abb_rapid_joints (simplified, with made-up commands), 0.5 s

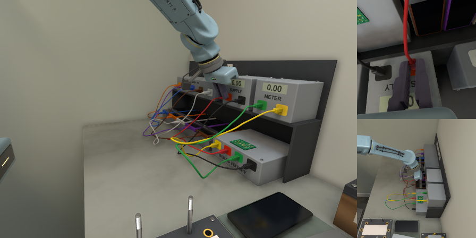R joints 14 49 30 77 -52 38 22, 764 23 187, 49 0 -87, 0 100 1, 9. Torso joints 573. Base. Camera 380 -433 275, 44 85 -28, 89 -45 2
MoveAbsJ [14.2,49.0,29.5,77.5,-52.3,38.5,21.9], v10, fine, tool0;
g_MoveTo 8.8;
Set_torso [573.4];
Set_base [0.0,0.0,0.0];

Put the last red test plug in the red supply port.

MoveAbsJ [13.7,51.1,29.7,73.6,-52.2,40.2,19.7], v40, fine, tool0;
g_MoveTo 0.3;
Set_base [0.0,-0.2,0.0];
